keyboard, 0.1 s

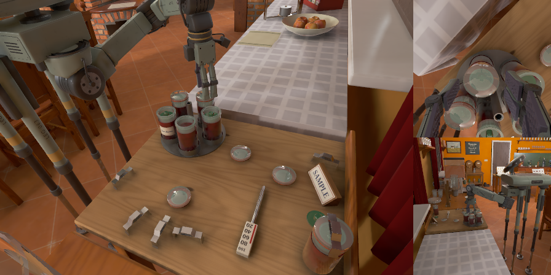R -31 361 649, 0 100 0, 38 0 -93, 69. Base. Camera 504, -5 66 75, 100 7 0

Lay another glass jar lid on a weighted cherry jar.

> d8 r2 s14 q1 z7
